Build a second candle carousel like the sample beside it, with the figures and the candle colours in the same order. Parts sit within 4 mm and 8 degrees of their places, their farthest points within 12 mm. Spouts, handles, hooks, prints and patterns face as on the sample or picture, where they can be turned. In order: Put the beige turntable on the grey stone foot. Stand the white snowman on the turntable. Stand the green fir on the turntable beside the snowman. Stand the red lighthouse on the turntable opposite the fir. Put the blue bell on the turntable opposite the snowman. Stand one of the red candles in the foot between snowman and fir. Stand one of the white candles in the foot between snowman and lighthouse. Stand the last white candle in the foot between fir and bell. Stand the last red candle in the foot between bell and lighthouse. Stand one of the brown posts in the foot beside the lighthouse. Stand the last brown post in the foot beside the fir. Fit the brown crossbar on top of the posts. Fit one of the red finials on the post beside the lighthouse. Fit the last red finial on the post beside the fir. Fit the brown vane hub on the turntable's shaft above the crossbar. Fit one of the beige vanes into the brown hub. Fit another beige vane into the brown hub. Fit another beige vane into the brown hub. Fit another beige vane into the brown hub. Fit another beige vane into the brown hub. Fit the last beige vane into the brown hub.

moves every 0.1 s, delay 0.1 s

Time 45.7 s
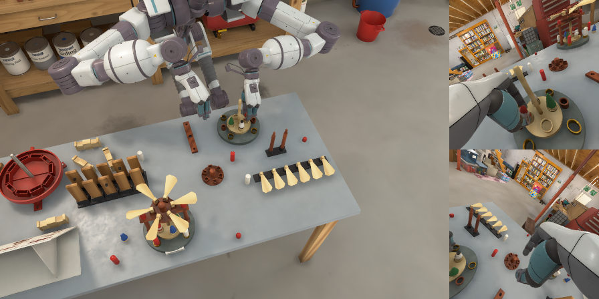C556 R478761467503600495550494414022t521529653i523587655m509554593e351742496 L525810501490599488471509595003t522459653i524426655m509444579e622777593

R472502504500499501500 L500502500t499500500i500500501
R454503506 Li500499500
R443504506499499501500 Lt500501500
R437505505i499500500e443502553 Li500500499
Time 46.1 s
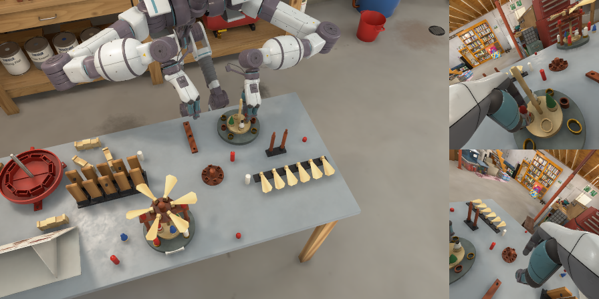C556 R465762468502600495551494414023t521528653i523588655m509554593e342743503 L525811501489599488471509595005t521459653i524424656m509444579e622777593

R435506504500499501500e445499559 L500499500t500502500i500499500
R435506502500498501500 L500488500t500505499i499495499m500500501
R434507500 L501475501t501510499i499490499m500500502e502484495
R434508496500499501500 L505464501t500510500i498489500m500501509e503477496
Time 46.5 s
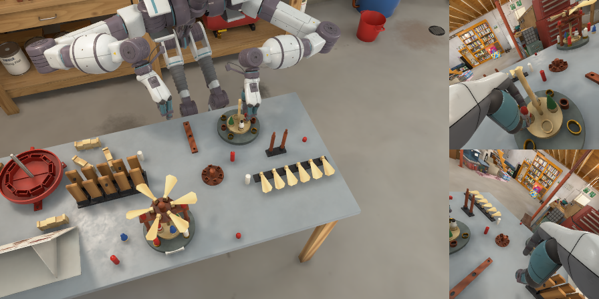C556 R439764470501600493553494415023t521528653i522588655m509554593e320744526 L525808501489599488471509595009t521463653i524422655m509444579e622776593

R434508493500499501500 L512460502501500499500i499493500m500500507e505475501
R437508487499498502500 L524457503502500498500m500500507e510472511
R438509482 L534456505502500497500m500498504e513470520
R442510474499498502500 L540455506502500497500m500500503e514470526
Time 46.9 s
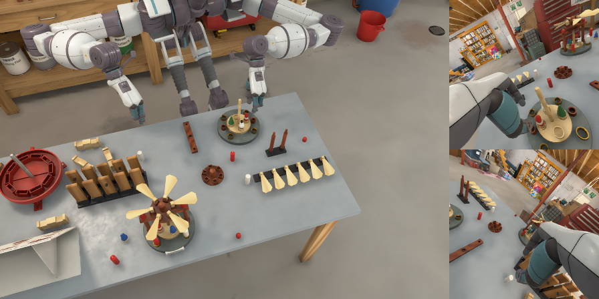C556 R412768466500600492555494417023t521528653i522588655m509554593e306744552 L532791502491599489471508595022t521471653i522413654m509445587e624767594

R445510467 L543456507502501497500m500500503e512472529
R453511458499498502500 L544459507503501496500e511476528
R461512450499498502500 L544462506503500496500m500500502e509479526
R472512443499498502500 L541467505503500496500m500500502e508482524
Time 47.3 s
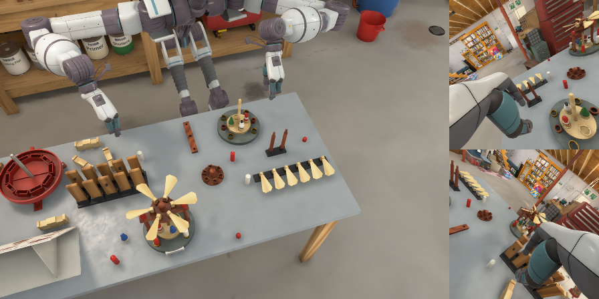C556 R391772452498600491557494418023t521528653i522588655m509554593e303744562 L549774505496600492472507596023t521472653i522413654m509445591e630755605

R482512438498498502500 L538473505502500497500e505485522
R493511435498498502500 L531480505502500497500m500501502e505491519
R502510434498498502500 L525485504e502493513
R509509434498499502500 L517490502501500498500e502495509
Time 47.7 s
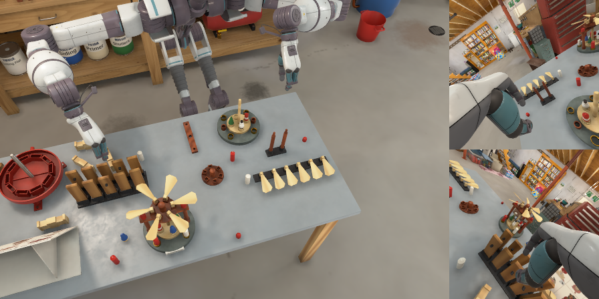C556 R383776427496599490560494420023t521528653i522588655m509554593e308745548 L563764507500600494472505596022t521472653i522413654m509445593e632749614

R514509435498499502500 L512495501
R517509440498499502500 L505497500
R519513446 L502499500
R520522451498499501500
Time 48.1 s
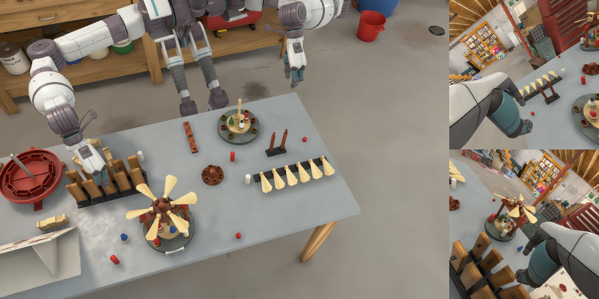C556 R388780402495599490561495421023t521528653i522588655m509554593e319747527 L568761507501600495472505596022t521472653i522413654m509446593e633748617

R520532454
R521539454498499501500e531510467
R522540454e535510465
R523537457498500501500e536512467
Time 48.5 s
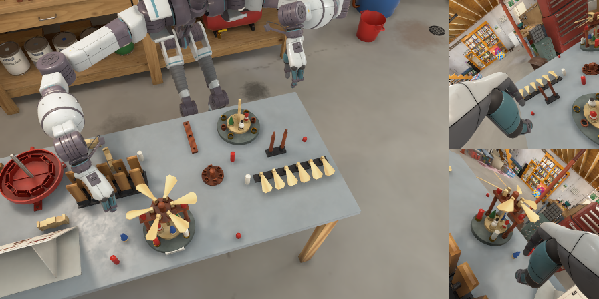C556 R395793383494599489563495422023t521528653i522588655m509554593e332751512 L567761508502600495472505596022t521472653i522413654m509446593e633748617

R522532462498500501500e535513471
R518526470e529510478
R515520476
R511514484
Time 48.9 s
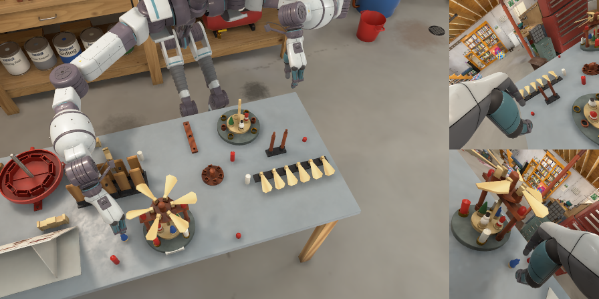C556 R402806368493599488563495422023t521528653i522588655m509554593e346755500 L568761507502600495472505596022t521472653i522413654m509446593e633748617

R509508489499499500500
R504504495
hold
hold
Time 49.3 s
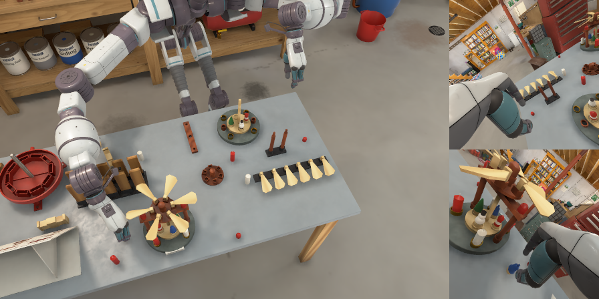C556 R404809364493599487564494423023t521528653i522588655m509554593e351757496 L568761507502600495472505596022t521472653i522413654m509446593e633748617

hold
hold
R500506500t500501500i500498500
R499511500t500505500i501495500
R498517500
